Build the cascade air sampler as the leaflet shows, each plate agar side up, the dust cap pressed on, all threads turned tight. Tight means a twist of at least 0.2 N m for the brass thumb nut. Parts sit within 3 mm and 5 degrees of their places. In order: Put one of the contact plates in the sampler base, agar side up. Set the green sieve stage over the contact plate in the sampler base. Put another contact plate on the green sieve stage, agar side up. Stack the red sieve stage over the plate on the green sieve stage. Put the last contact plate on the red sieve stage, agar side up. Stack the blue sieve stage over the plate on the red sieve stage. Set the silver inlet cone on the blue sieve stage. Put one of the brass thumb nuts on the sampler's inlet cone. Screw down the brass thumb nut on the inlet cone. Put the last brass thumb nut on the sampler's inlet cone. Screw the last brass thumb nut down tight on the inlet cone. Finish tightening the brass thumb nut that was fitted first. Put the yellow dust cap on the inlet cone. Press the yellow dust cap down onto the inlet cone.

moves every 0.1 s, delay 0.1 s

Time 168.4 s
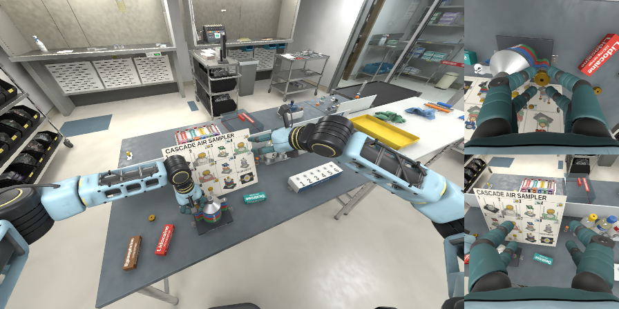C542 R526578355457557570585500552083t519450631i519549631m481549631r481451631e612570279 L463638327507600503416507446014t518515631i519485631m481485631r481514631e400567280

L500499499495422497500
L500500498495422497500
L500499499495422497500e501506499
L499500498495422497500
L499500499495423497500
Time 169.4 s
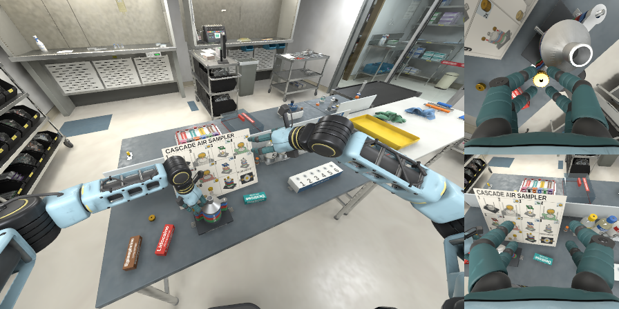C542 R526578355457557570585500552083t519450631i519549631m481549631r481451631e612570279 L463639327507600503594495466014t518515631i519485631m481485631r481514631e400573278

L500505498496447498500
L499503499498471499500t500494500m500505500r500495500
Lt500494499i500505500m500505500r500495500
Lt500499499i500499500m500505500r500495500
L500500498i500499500m500505500r500495500
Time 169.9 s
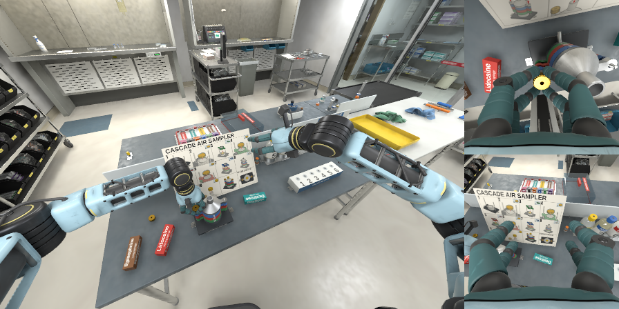C542 R526578355457557570585500552083t519450631i519549631m481549631r481451631e612570279 L463641327507600503597493523002t519508631i519491631m481491631r481509631e401576277

Lt500498499i500502499m500502499r500498499
Lt500494498i500508497m500506497r500494497
Lt500491497i500513495m500510494r500490494
Lt500493498i500510497m500508496r500492496
Lt500494498i500509496m500508496r500491496
Lt500495498i500507497m500507497r500493497
Lt500494497i500509496m500509496r500491496
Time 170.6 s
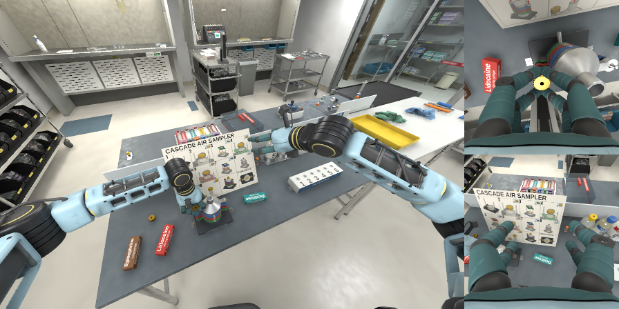C542 R526578355457557570585500552083t519450631i519549631m481549631r481451631e612570279 L463641327506600503597493523000t519505630i519493630m481494630r481506631e401576277

Lt499493497i500510495m500510495r500490495
Li500512495m500511495r500488495
Lt499493497
hold
L500499498501512500500e500495502
L500499498503535501500r500488494
L500499498504557502500t500493497
L499499498505571502500t500494497i500509495
L499499498505576502500m500512494e500491504
L499499498505577502500m500510496
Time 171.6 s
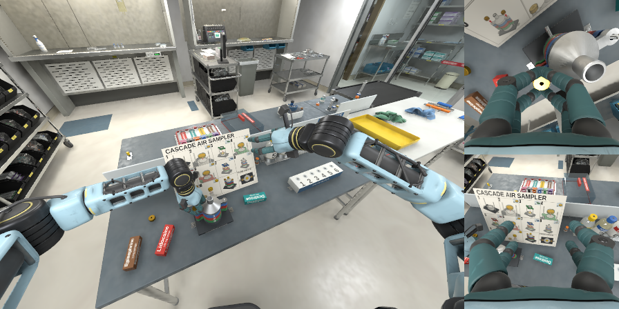C542 R526578355457557570585500552083t519450631i519549631m481549631r481451631e612570279 L464641327506600503596495473000t519503629i519496630m481496629r481503630e400575277

L499498498505576502500i500510495
L499498498505576502500t499495498
L499498499505577502500e501490504
L500499499506577502500
L500499499506577502500
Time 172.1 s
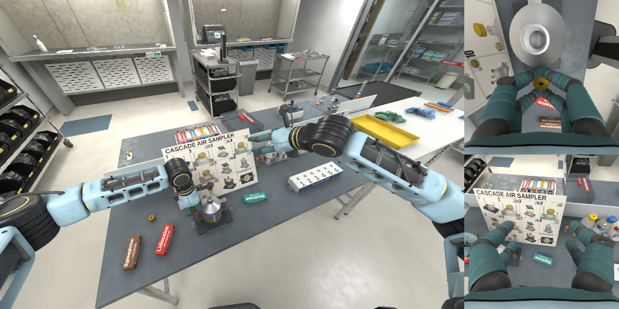C542 R526578355457557570585500552083t519450631i519549631m481549631r481451631e612570279 L463641327507600503521501402000t519502629i519495630m481497630r481504630e400571278

L500498498506576502500i500511495m500510495
L500499498505576503500r500489495
L500499498505576503500e501492503
L500498498505577503500
L500498498505577502500
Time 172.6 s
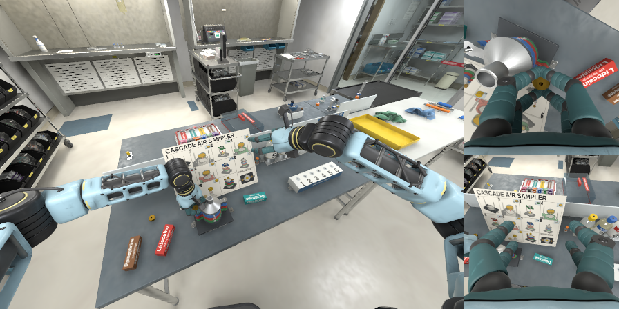C542 R526578355457557570585500552083t519450631i519549631m481549631r481451631e612570279 L463641327507600503423507436000t519501629i519495630m481497630r481504630e400569279

L500498498505577502500
L500499498505576502500t500495498i500512494e502494503
L500499498506576503500
L500499498506576503500
L500498498506577503500
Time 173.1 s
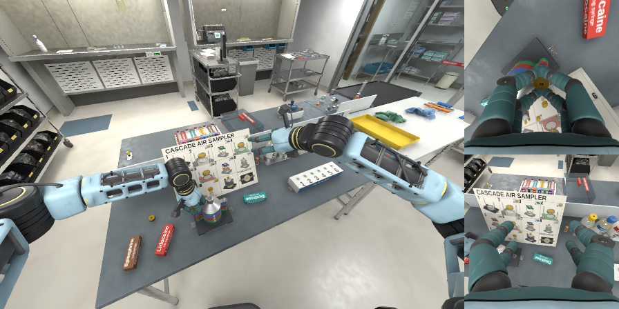C542 R526578355457557570585500552083t519450631i519549631m481549631r481451631e612570279 L463641327507600503408505539000t519502629i519495630m481497630r481504631e400566280

L499498498505577502500t499494497e501494502
L499499498505577502500
L499499498505576502500
L499499498506576502500e500494501
L499499498506576502500
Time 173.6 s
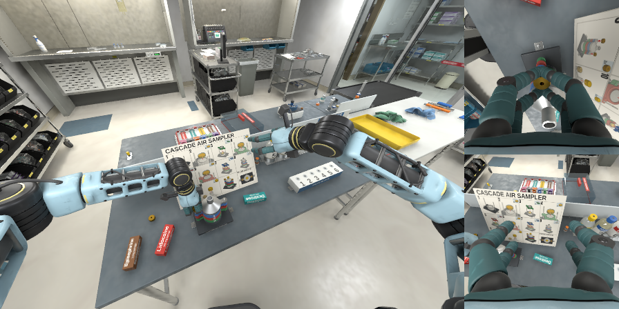C542 R526578355457557570585500552083t519450631i519549631m481549631r481451631e612570279 L463641327507600502491498600000t519502630i519495630m481498630r481505631e401564281

L499498499505564502500t499496498i500509495m500507496r500489494
L500498499503541501500t499503500i500502498m500500499r500497497
Lt499510501i500493500m500491501r500506499
Lt499512502i500490502m500487502r500509501
Lt499513502i500489502m500486502r500510501
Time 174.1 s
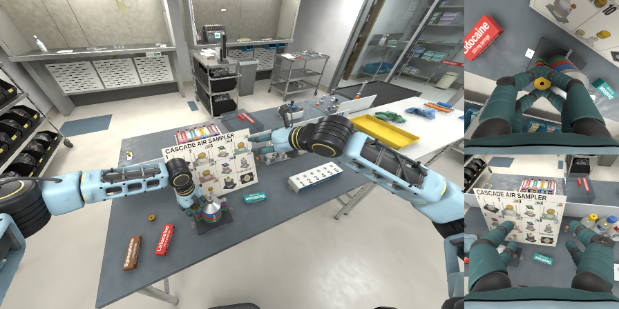C542 R526578355457557570585500552083t519450631i519549631m481549631r481451631e612570279 L463641327507600503564494577000t519504629i519495630m481497629r481506630e401562281

Lt500509501i500491502m500488502r500508501
Lt500503500i500496500m500495500r500504500
Lt500499500i500499500m500500501r500501500
Li500501500m500502500
hold
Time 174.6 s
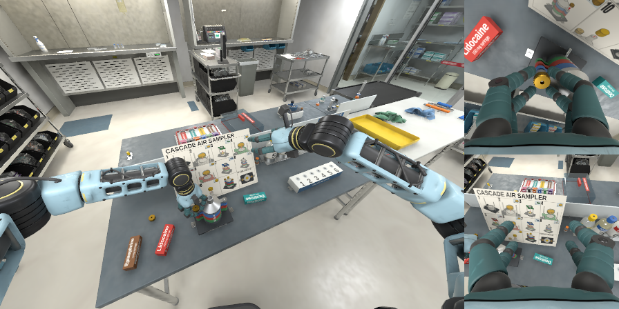C542 R526578355457557570585500552083t519450631i519549631m481549631r481451631e612570279 L463640327507600503565493576016t518516631i519484631m481484631r481515631e401562282

Li500501500
hold
L499493499
L499481499
L495473499499493500500t500505500i500495500m500495500r500506500
L487471499498480500500r500505500
L475478500497463500500e487488491
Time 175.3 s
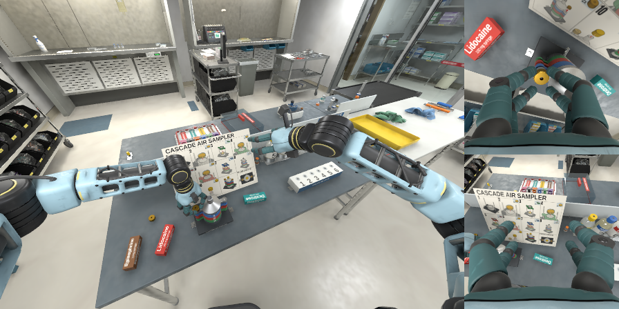C542 R526578355457557570585500552083t519450631i519549631m481549631r481451631e612570279 L463636327507600503564493577015t518516631i519484631m481484631r481516631e400561281

L465486501496448500500
L458494502496438500500
L455498502496433500500
L455501502496432500500
L455504502496431500500e484500483
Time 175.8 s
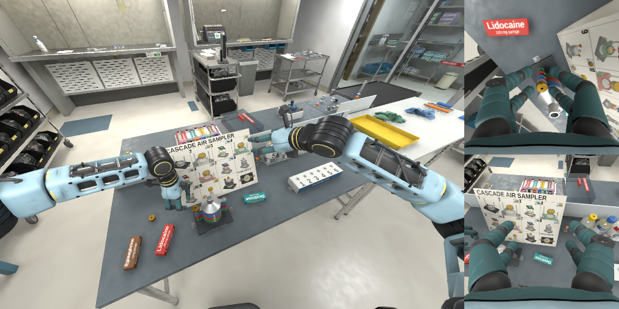C542 R526578355457557570585500552083t519450631i519549631m481549631r481451631e612570279 L450630328505600503499498600024t518520631i519480631m481480631r481520631e392558275

L457508502496431500500e487501485
L459512502497431500500e490502488
L462518502497431501500e491505488
L464523502497431501500e494508491
L465527501497431501500e496510493
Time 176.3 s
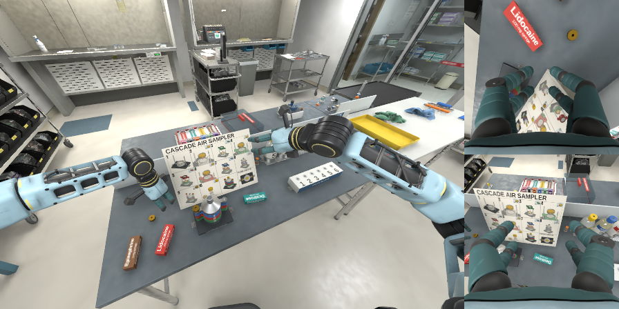C542 R526578355457557570585500552083t519450631i519549631m481549631r481451631e612570279 L432634329504600502416502555024t518520631i519480631m481480631r481520631e387559268

L465528502498431501500e497510494
L465529501499431501500e498512495
L466529501499431501500e499511496
L468528501499434501500e500510497
L470526501499439501500
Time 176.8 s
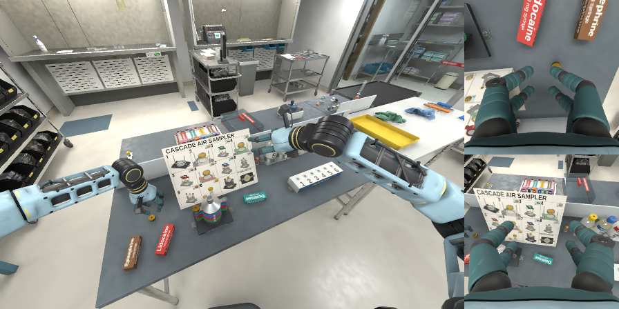C542 R526578355457557570585500552083t519450631i519549631m481549631r481451631e612570279 L418646330502600500408502461024t518520631i519480631m481480631r481520631e385563265

L475522501500448502500
L480517500500459501500
L487510500500473501500
L493505499
L498501499501494501500
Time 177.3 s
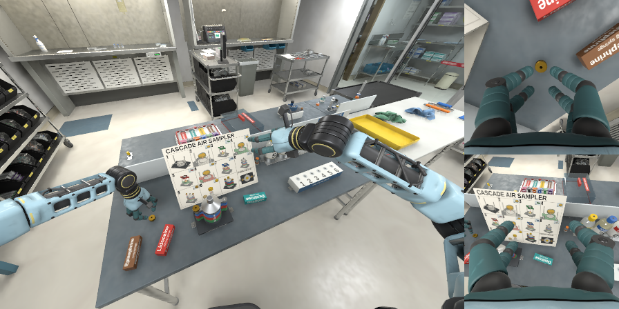C542 R526578355457557570585500552083t519450631i519549631m481549631r481451631e612570279 L408655330500600499456500410024t518520631i519480631m481480631r481520631e386566265

hold
hold
L500499499500500500500
hold
hold
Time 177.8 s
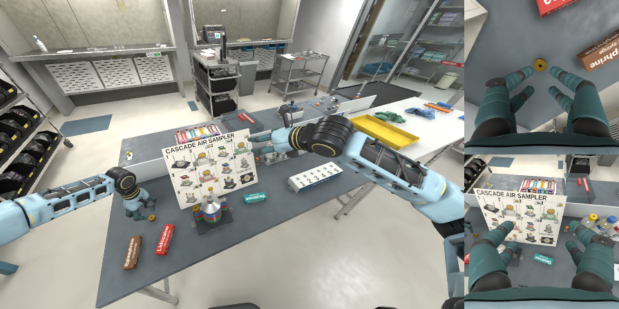C542 R526578355457557570585500552083t519450631i519549631m481549631r481451631e612570279 L407655330499600500461500408024t518520631i519480631m481480631r481520631e385567264

hold
hold
L501499499
L502499499
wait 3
L502510499
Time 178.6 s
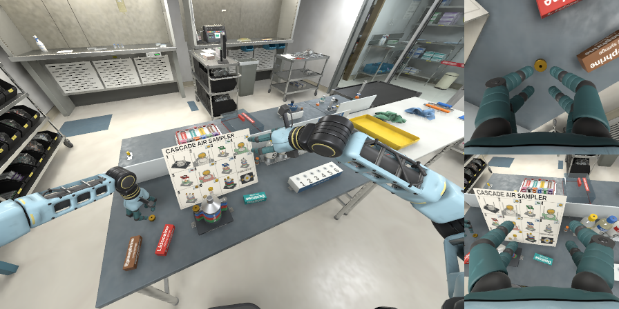C542 R526578355457557570585500552083t519450631i519549631m481549631r481451631e612570279 L408655330500600500461500408024t518520631i519480631m481480631r481520631e386567265

L504520499
L506530499
L506533499500501499500t500494500i500506500m500506500r500495500
L505529498
L503521498t500494500i500506500m500506500r500495500
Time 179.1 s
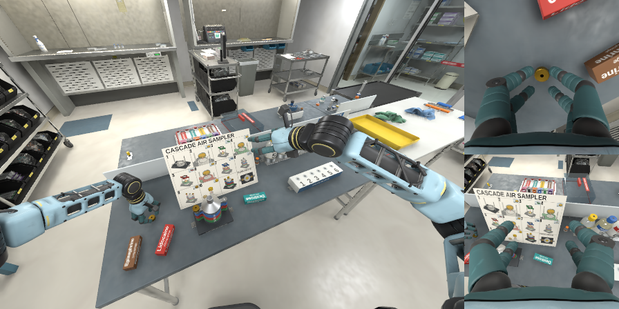C542 R526578355457557570585500552083t519450631i519549631m481549631r481451631e612570279 L409665331500600499460500408019t518517631i519482631m481482632r481518631e388571267

L501512498t500494500i500506500m500506500r500495500
Lt500494500i500506500m500506500r500495500
Lt500494500i500506500m500506500r500495500
Lt500494500i500506500m500506500r500495500
Lt500495500i500506500m500506500r500495500
